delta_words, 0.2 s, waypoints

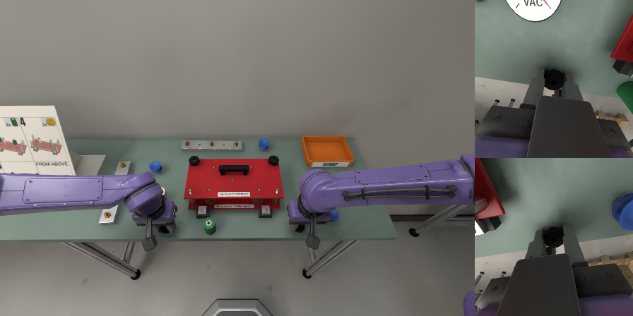R 180 621 239, 0 100 0, 100 0 1, 30. L -209 622 236, 0 100 0, 100 0 1, 30. Base. Head 0 52. Camera 638, 0 78 62, 100 0 0

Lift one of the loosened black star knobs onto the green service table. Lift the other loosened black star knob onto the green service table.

R down 1 tipaway 0 open 14 L right 0 tipaway 0 open 15 E499500
